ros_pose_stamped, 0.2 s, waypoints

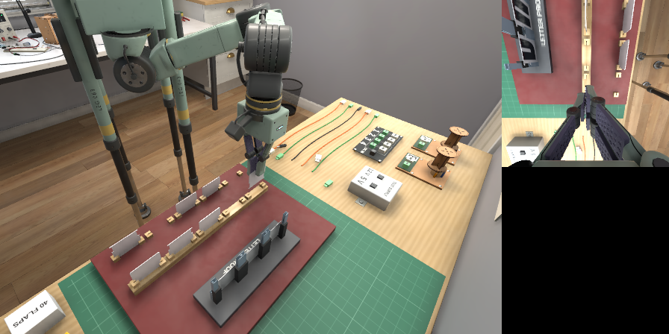R 683 157 112, 0 0 -100, -94 -34 0, 0. Base. Camera 1049 -68 487, -65 37 -66, 46 89 4
pose: {position: {x: 0.6831, y: 0.1569, z: 0.1117}, orientation: {x: -0.819, y: 0.574, z: -0.001, w: 0.001}}
gripper: {position: 0.0000}
base: {forward: 0.0000, left: 0.0000, turn_left: 0.000}

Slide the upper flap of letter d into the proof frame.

pose: {position: {x: 0.6993, y: 0.1510, z: 0.1420}, orientation: {x: -0.819, y: 0.574, z: 0.001, w: 0.000}}
base: {forward: -0.0001, left: 0.0000, turn_left: 0.000}
